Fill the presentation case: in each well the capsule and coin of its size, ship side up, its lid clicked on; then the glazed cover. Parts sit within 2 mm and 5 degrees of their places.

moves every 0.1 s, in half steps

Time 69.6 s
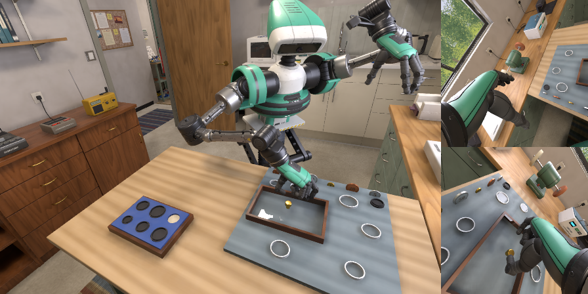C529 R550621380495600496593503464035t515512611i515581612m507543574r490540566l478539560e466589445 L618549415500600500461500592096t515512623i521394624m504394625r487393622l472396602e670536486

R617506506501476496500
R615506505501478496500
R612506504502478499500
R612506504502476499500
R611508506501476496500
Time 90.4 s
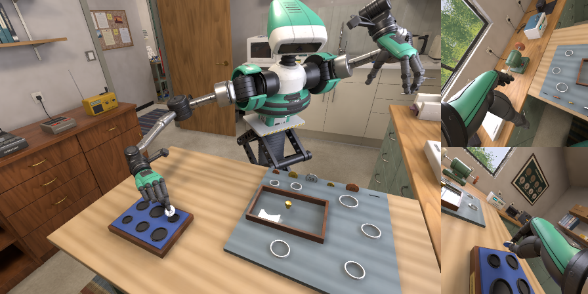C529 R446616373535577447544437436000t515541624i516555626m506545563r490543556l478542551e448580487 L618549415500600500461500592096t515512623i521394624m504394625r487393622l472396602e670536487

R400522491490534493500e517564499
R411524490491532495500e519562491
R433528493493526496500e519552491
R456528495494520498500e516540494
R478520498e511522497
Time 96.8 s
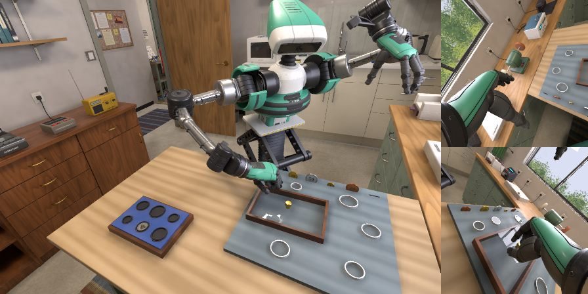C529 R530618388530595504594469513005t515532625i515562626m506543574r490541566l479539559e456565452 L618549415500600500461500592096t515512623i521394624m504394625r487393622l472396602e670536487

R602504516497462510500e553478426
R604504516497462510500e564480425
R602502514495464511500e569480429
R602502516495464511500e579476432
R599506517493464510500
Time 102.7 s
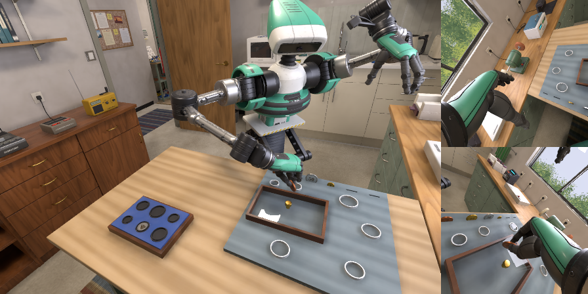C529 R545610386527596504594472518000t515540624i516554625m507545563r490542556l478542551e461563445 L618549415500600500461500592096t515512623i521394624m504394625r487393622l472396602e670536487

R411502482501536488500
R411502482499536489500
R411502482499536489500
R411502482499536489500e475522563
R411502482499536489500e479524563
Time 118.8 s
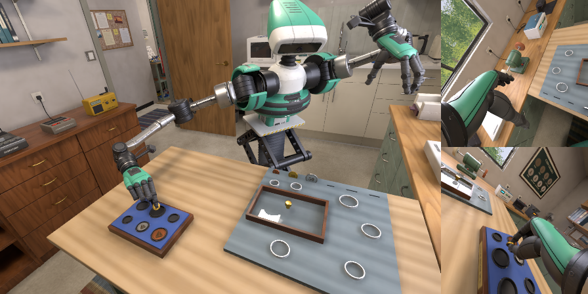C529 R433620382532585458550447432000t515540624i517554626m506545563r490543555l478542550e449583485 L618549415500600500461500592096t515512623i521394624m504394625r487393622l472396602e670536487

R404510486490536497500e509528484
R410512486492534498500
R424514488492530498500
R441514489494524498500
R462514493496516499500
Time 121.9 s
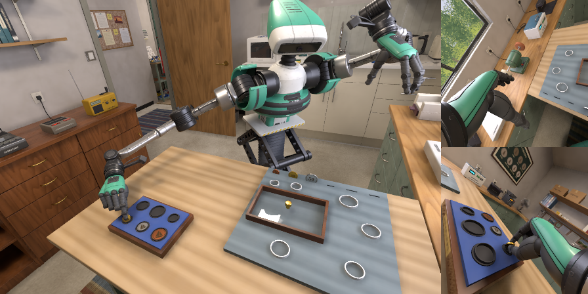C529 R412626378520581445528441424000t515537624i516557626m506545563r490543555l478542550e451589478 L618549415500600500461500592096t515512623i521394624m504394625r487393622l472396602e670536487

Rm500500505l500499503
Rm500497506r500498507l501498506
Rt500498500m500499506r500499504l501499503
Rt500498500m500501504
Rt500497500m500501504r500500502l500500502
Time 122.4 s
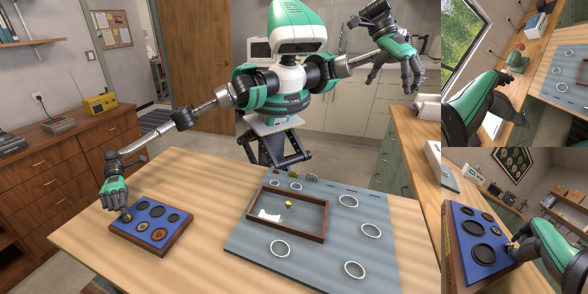C529 R412626378520581445528441424003t515534624i516561626m507543571r490541562l478540556e451589478 L618549415500600500461500592096t515512623i521394624m504394625r487393622l472396602e670536487

hold
R500500500r500500502
R501498498t500497501m500500501r500500502l500500502
R500496500
R499492502t500498501l501500501
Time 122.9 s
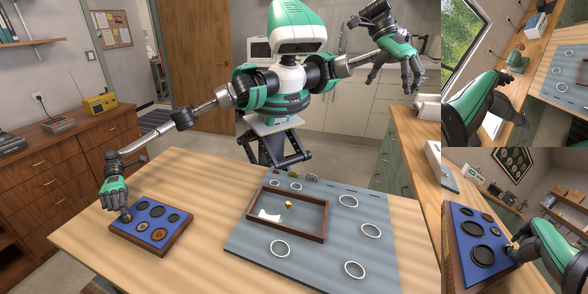C529 R412625377520581445528441424006t515531624i516561626m507544574r490540565l478540559e451589478 L618549415500600500461500592096t515512623i521394624m504394625r487393622l472396602e670536487

R499488504
R498488508t500501500
R497488510
R507488511502496501500
R524486511502490501500t500501500
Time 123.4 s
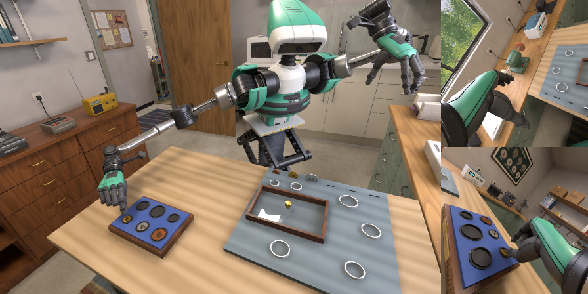C529 R413622379521581445529442424006t515531625i516561626m507544574r490540566l479540559e450588481 L618549415500600500461500592096t515512623i521394624m504394625r487393622l472396602e670536487

R547488512504480501500
R571492515508470502500
R585496517509464505500
R589498518509464505500
R589500518509462505500
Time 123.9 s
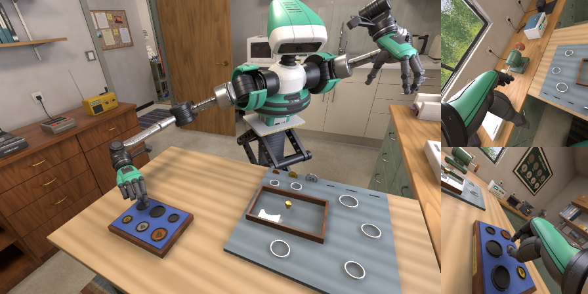C529 R431619384530585457550448431005t515532625i516561626m507544574r490540566l479540559e450587486 L618549415500600500461500592096t515512623i521394624m504394625r487393622l472396602e670536487

R589500518509462505500
R590500519507462506500
R590500519507462506500
R590500519507462506500
R590500519506462508500
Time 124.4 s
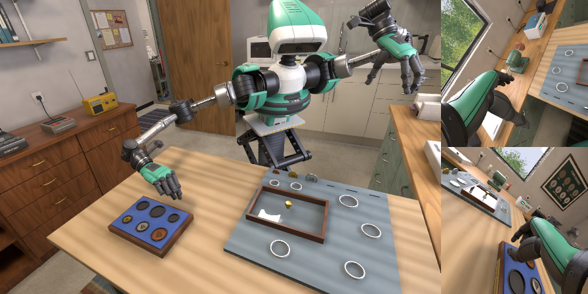C529 R453619388536589473572455447005t515532625i516561626m507544574r490540566l479540559e449584487 L618549415500600500461500592096t515512623i521394624m504394625r487393622l472396602e670536487

R590502519506464508500
R590502519504464507500
R590500519504462507500
R590500519504462507500
R590500519503464509500
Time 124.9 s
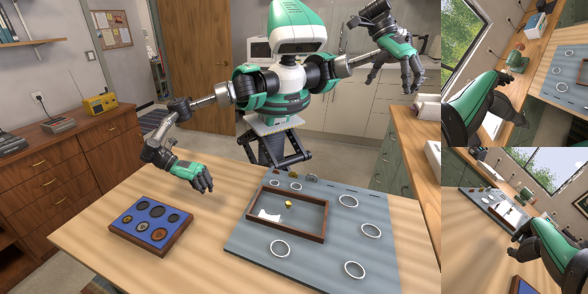C529 R479619394534593491590464476005t515532625i516561626m507544574r490540566l479540559e448581483 L618549415500600500461500592096t515512623i521394624m504394625r487393622l472396602e670536487

R590502519502464509500
R590502519502464509500
R590502520502464509500
R592500521500464508500
R592500521500464508500
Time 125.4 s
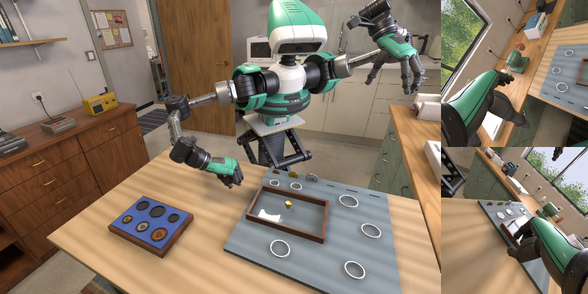C529 R504619399527596502596473507005t515532625i516561626m507544574r490540566l479540559e449575473 L618549415500600500461500592096t515512623i521394624m504394625r487393622l472396602e670536487

R590502520498464508500
R590502519498464508500
R592502519497462510500
R592502521497464510500
R590502520496464507500
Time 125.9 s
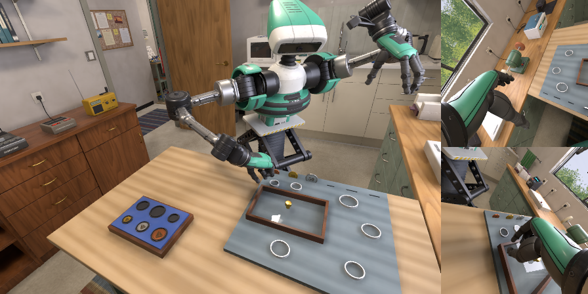C529 R528619405516598508590483540005t515532625i516561626m507544574r490540566l479540559e454567456 L618549415500600500461500592096t515512623i521394624m504394625r487393622l472396602e670536487

R589502522494464507500
R591502523494464507500
R592502521494464507500
R590504520494464507500e569466429
R590504520492464506500e579468432
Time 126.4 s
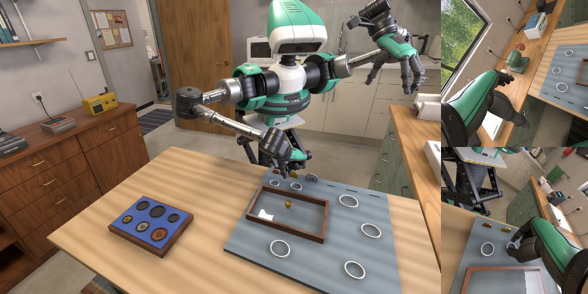C529 R552620410506600506572491569005t515532625i516561626m507544574r490540566l479540559e469558436 L618549415500600500461500592096t515512623i521394624m504394625r487393622l472396602e670536487

R587504522492466506500e583472439
R586506521493466504500e584476448
R573504520493470502500
R556506515495478503500
R533508510498486501500
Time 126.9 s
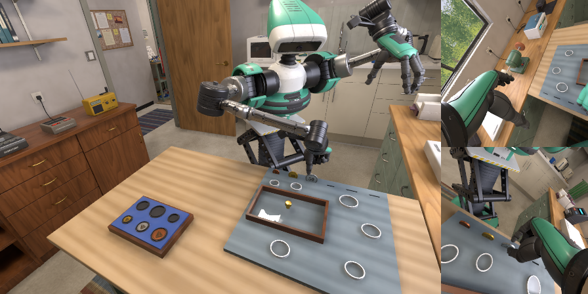C529 R572620415500600501550499586005t515532625i516561626m507544574r490540566l479540559e490553423 L618549415500600500461500592096t515512623i521394624m504394625r487393622l472396602e670535487

R516504503498492499500
R506504500
hold
hold
hold
hold
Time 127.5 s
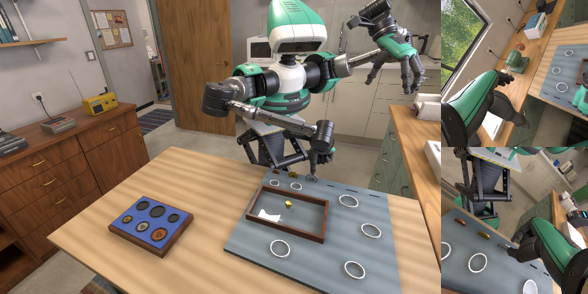C529 R575621415500600500547500588005t515532625i516561626m507544574r490540566l479540559e493553422 L618549415500600500461500592096t515512623i521394624m504394625r487393622l472396602e670535487

hold
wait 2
R499516502
R500528500
R498530499500502500500
R500522500
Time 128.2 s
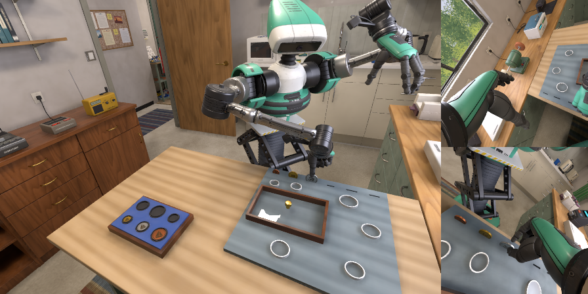C529 R575625415500600500548500588005t515532625i516561626m507544574r490540566l479540559e493555422 L618549415500600500461500592096t515512623i521394624m504394625r487393622l472396602e670535487

R499514502
R499508502
hold
R500502500
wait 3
Rt500506500i501494500
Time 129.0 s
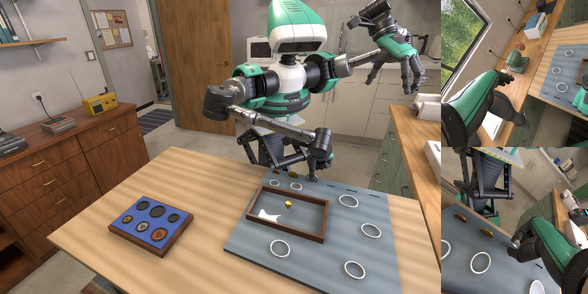C529 R575627415500600500548500588005t515532625i516561626m507544574r490540566l479540559e493556422 L618549415500600500461500592096t515512623i521394624m504394625r487393622l472396602e670535487

hold
R501502498t500506500i501493500
Rt500506499i500494499
hold
Rt500505498i501494498
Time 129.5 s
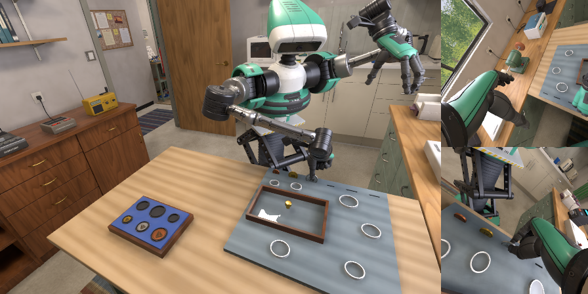C529 R575627415500600500548500588000t515538625i516554626m507544574r490540566l479540559e493556421 L618549415500600500461500592096t515512623i521394624m504394625r487393622l472396602e670535487

Rt501509496i502490496m500500497r500500497l500500498
Rt501512496i502487495
R499500502t501512496i502488496m500500497r500500497l501500497
R499496502i502489496m500500497r500500497e502486501
R496482499498504499500m500500497l501500498e490484505
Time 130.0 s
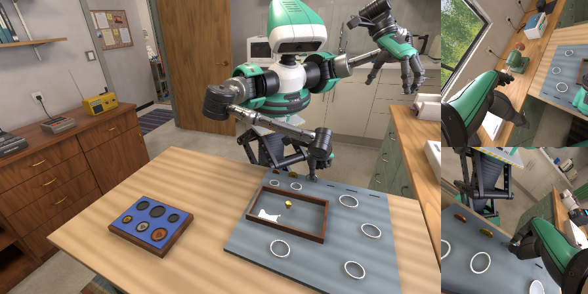C529 R575627415500600500548500588000t515539624i517553626m507544571r490540563l479540557e493555422 L618549415500600500461500592096t515512623i521394624m504394625r487393622l472396602e670535487

R490462497499508496500m500500497r500500497l500500498e473486513
R467452492500516492500
R435456487502526486500m500500497r500501497l500500498
R411466484503534484500
R401474481503534484500m500500497r500501498l500501498
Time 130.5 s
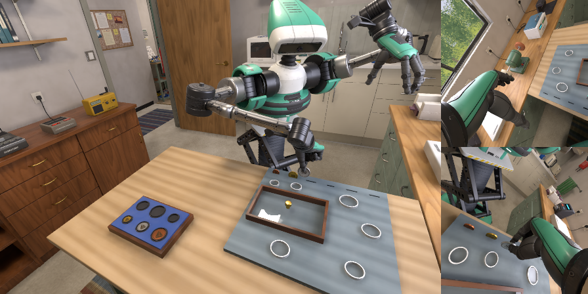C529 R563616412510600499563494577000t515539624i517553626m507544566r490541558l479540553e475556432 L618549415500600500461500592096t515512623i521394624m504394625r487393622l472396602e670536487

R402482479503534484500
R402488479505534483500
R401490481505534483500t502511496m500501498r500501499l500501499
R399492481503534484500
R400496479503536484500e458542592
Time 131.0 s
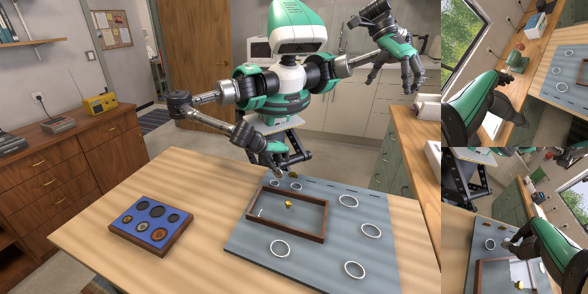C529 R536611407525597496582480553000t515539624i517553626m507545563r490542557l478541551e454566457 L618549415500600500461500592096t515512623i521394624m504394625r487393622l472396602e670536487

R400498479503536484500r499501499e469544585
R400498479503534484500
R399500481503534484500
R399502481503534484500
R401502481503534484500
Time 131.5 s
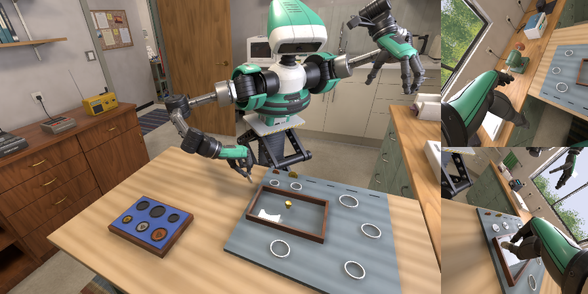C529 R509611402538592488591465524000t515539624i517553626m507545562r490543556l478542551e448576477 L618549415500600500461500592096t515512623i521394624m504394625r487393622l472396602e670536487

R402502479503534484500e498526548
R400502479503536484500e501526538
R399506481503536484500e502520530
R401506481503534484500e502514521
R401508481503534484500e503514518
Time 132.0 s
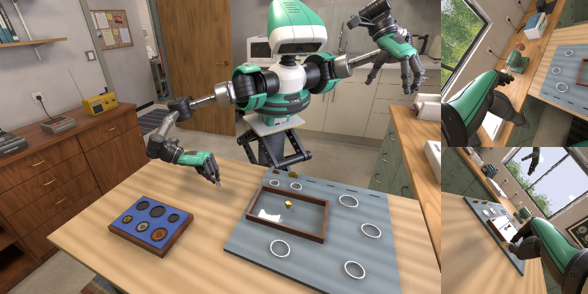C529 R483611396547585476587451494000t515539624i517553626m507545562r490543556l478542551e448582487 L618549415500600500461500592096t515512623i521394624m504394625r487393622l472396602e670536487

R401508481503536484500
R401510481503536484500
R402510479502534486500e506520495
R402514479502534486500e511532491
R403516482503536484500e513538485
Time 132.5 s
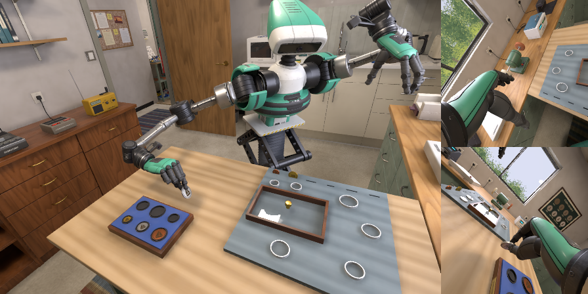C529 R456613391550578463572439467000t515539624i517553626m507545562r490543556l478542551e450587487 L618549415500600500461500592096t515512623i521394624m504394625r487393622l472396602e670536487

R406520480503536484500e510526480
R411524482502534486500e509520476
R425526484501528488500e510518472
R447528488501522490500
R471524493501514496500
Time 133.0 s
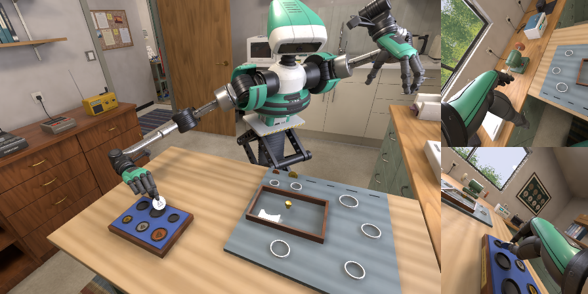C529 R435619387549572450551431449000t515539624i517553626m507545562r490543556l478542551e452593481 L618549415500600500461500592096t515512623i521394624m504394625r487393622l472396602e670536487

R488514497500508500500
hold
hold
hold
hold
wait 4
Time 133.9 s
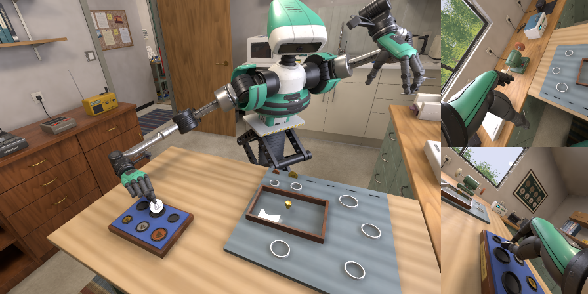C529 R434620386547572449549431447000t515539624i517553626m507545562r490543556l478542551e453594481 L618549415500600500461500592096t515512623i521394624m504394625r487393622l472396602e670536487

R499508504
R498516506
R499518504
R500514500
R503508497
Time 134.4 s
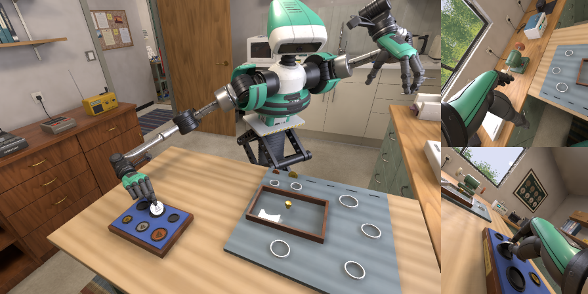C529 R434623387547572449549431447000t515539624i517553626m507545562r490543556l478542551e453595481 L618549415500600500461500592096t515512623i521394624m504394625r487393622l472396602e670536487

R506502493
hold
hold
hold
Rt502506498i501494498
Rt500501500i500499500
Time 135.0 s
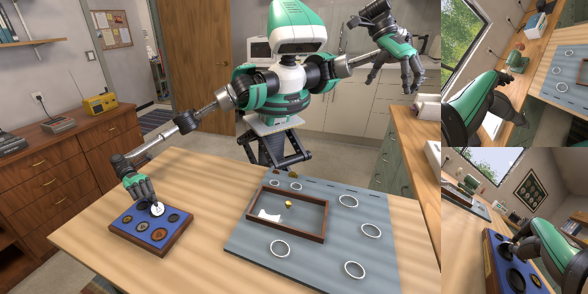C529 R434623386547572449549431447000t515539624i517553626m507545562r490543556l478542551e453595480 L618549415500600500461500592096t515512623i521394624m504394625r487393622l472396602e670536487

Rt500499500i500501500
Rt500498500i500501500
Rt500498500i500502500
Rt500498500i500503500
Rt500495500i499506500m500499504r500500503l500499501
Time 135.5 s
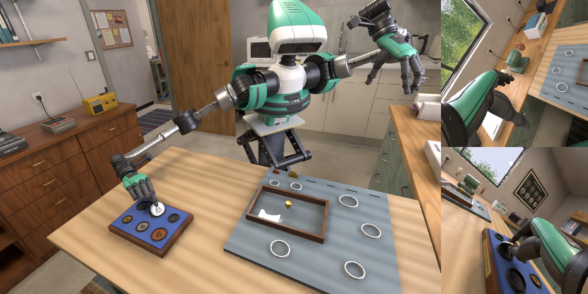C529 R434623386547572449549431447000t515535624i517557626m507545562r490543556l478542551e453595480 L618549415500600500461500592096t515512623i521394624m504394625r487393622l472396602e670536487

Rr500499504l501498505
Rm500499508r500498507l500499504
Rm500500504
Rr500501503l500500502
Rm499500502r500500502
Rr500500502l501500502
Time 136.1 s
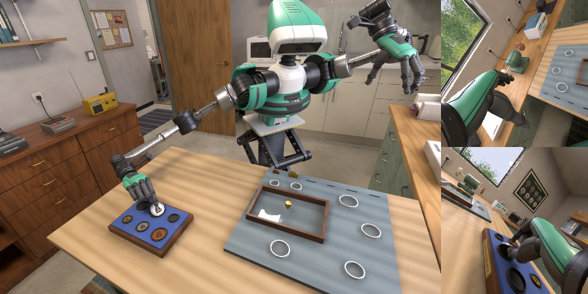C529 R434623386547572449549431447006t515531624i516561626m506543571r490541564l478540557e453595480 L618549415500600500461500592096t515512623i521394624m504394625r487393622l472396602e670536487

Rm500500502r500499502
R498502501m500500502l500500502
R496502505m500500502l500500501
R494500507m500500502
R491500510l501499501
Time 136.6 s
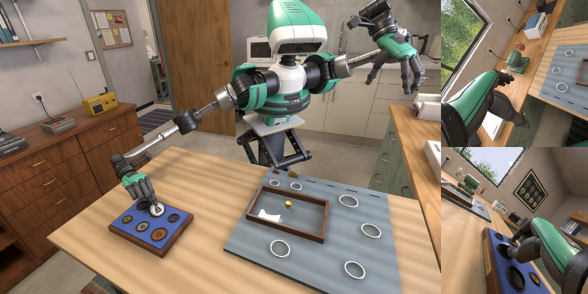C529 R433623387547572449549431447006t515531624i516561626m506543574r490540566l478540559e453595481 L618549415500600500461500592096t515512623i521394624m504394625r487393622l472396602e670536487

R490500512
R488502513
R495492511500498500500
R510476507499494502500t500501500
R535472510500484506500
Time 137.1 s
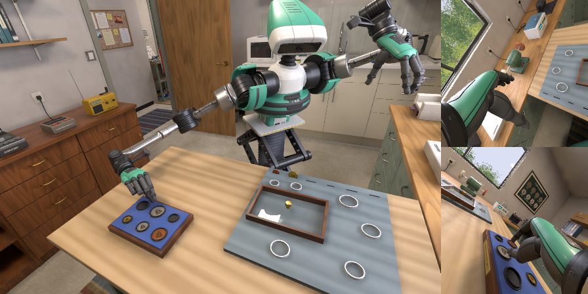C529 R434620390548572450551431449005t515532624i516561626m506543574r490540566l479539560e452594482 L618549415500600500461500592096t515512623i521394624m504394625r487393622l472396602e670536487

R564482517499474512500
R582494520497468516500i500500499
R587500522497464516500
R587500522497464516500
R589500522497464516500
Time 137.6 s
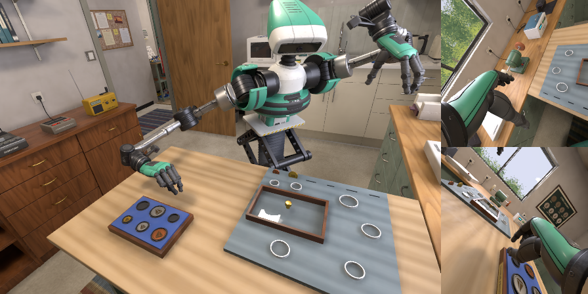C529 R455618395549579463574440469005t515532624i516561625m506543574r490540566l479539560e452594489 L618549415500600500461500592096t515512623i521394624m504394625r487393622l472396602e670536487

R589500522499464516500
R589500522499464516500
R589502522497464516500
R589502522497464516500
R589500522497464516500
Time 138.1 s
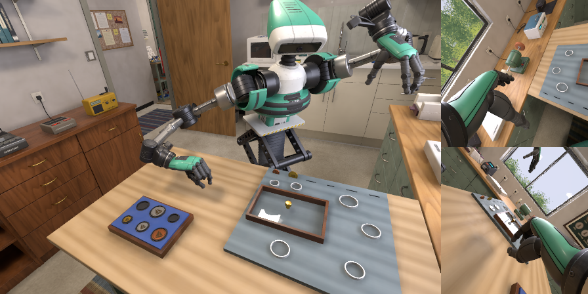C529 R479618402545586477588453497005t515532624i516561625m506543574r490540566l479539560e451592491 L618549415500600500461500592096t515512623i521394624m504394625r487393622l472396602e670536487

R589500522497464516500
R589502522499464516500
R589502522499464516500
R589502522497464516500
R589504524497464516500e497480462
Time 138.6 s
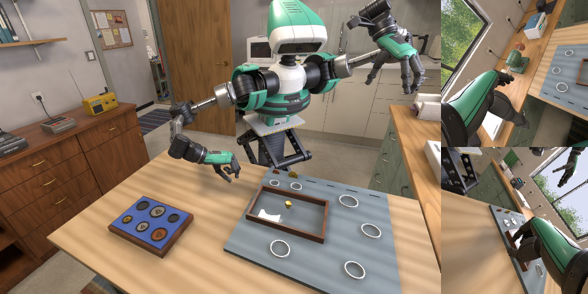C529 R502618408536593489591468528005t515532624i516561625m506543574r490540566l479539560e449586485 L618549415500600500461500592096t515512623i521394624m504394625r487393622l472396602e670536487

R589502524497466516500e499478454
R589502522497466516500
R589504524499466516500e501446434
R587504524499466516500e508438423
R589504524497464516500e516436417
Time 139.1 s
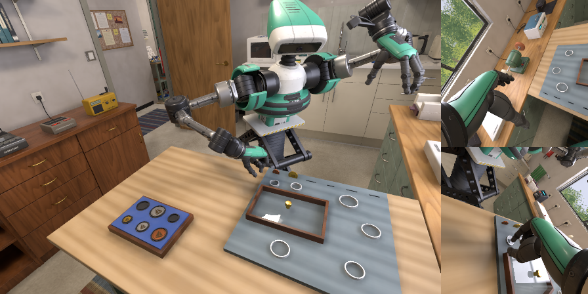C529 R526619414522597498581483556005t515532624i516561625m506543574r490540566l479539560e450575469 L618549415500600500461500592096t515512623i521394624m504394625r487393622l472396602e670536487

R589504522498464514500
R589506524498466514500
R589508524497466516500
R589508524497466516500
R587508522497468516500
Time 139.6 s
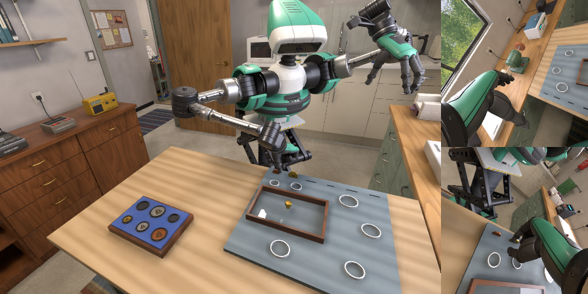C529 R549621420507600501561495579005t515532624i516561625m506543574r490540566l479539560e463560443 L618549415500600500461500592096t515512623i521394624m504394625r487393622l472396602e670536487

R573510520499472512500
R556514516497478510500
R535512508498484506500
R517508505
R506504502500498500500
